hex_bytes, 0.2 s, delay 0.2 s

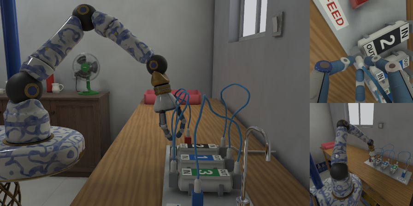R 62 280 934, 22 96 -16, 52 -25 -82, 23, tips 0 -24 147, 16 6 146, -17 6 147. Base. Camera 384, 0 17 98, 100 1 0

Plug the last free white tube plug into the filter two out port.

7FF8017F285E816807D018008008007FE80D80080A80C800800800800
